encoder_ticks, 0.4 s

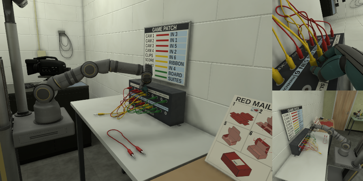R joints 19 57 -6 42 -129 -78 45, 651 -94 150, 51 1 -86, -4 100 -1, 0, tips 16 37 101, 13 57 106, 5 38 53. Torso joints 534. Base. Camera -20 -1065 459, 50 83 -24, 86 -51 1
2265,2691,1983,2527,584,1166,2565,0,16,37,101,13,57,106,5,38,53,534,0,0,2048

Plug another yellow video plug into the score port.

2258,2674,1984,2556,587,1180,2561,0,18,37,100,14,60,106,5,38,53,534,0,0,2048
